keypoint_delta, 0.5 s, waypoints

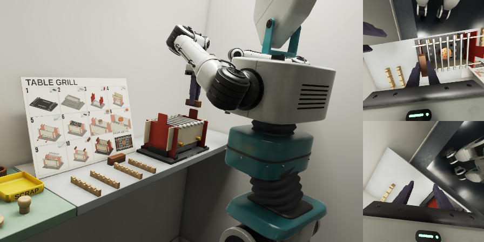R 246 214 1349, 0 100 1, -7 1 -100, 66. L 77 185 1282, 0 100 -1, -57 -1 -82, 21. Base. Camera 397, 2 21 98, 99 -12 0

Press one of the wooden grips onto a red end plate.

R500500499 L504501505512500519488499485 B500500500
